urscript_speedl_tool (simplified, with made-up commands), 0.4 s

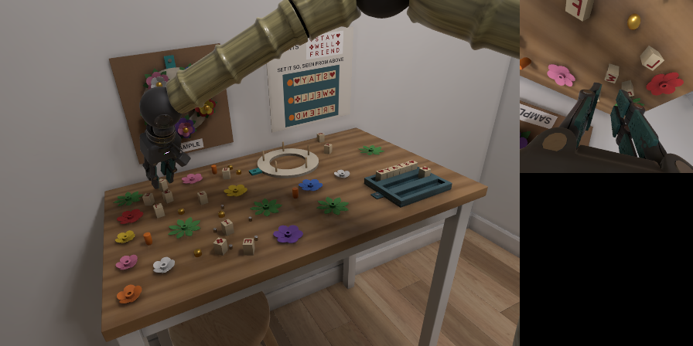R -296 379 758, -32 87 38, -77 -1 -64, 28. Base. Camera 1235, -4 46 89, 100 9 0

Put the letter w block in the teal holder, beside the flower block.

speedl(in_tool([0.009, -0.001, 0.008, 0.00, 0.00, 0.00]), a=5)
rq_move(191)
set_base([0.000, 0.000, 0.000])
